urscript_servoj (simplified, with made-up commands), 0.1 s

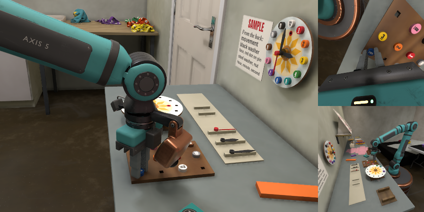R joints 3 -20 132 0 67 48, 426 -21 19, 0 0 -100, 78 63 0, 19. Base. Camera 288 -531 414, 30 86 -41, 95 -31 5
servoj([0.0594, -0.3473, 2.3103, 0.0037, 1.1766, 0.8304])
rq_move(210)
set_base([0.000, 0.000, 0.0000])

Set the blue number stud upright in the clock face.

servoj([0.0536, -0.3548, 2.2907, 0.0039, 1.2033, 0.8363])
rq_move(229)
set_base([0.000, 0.000, -0.0001])
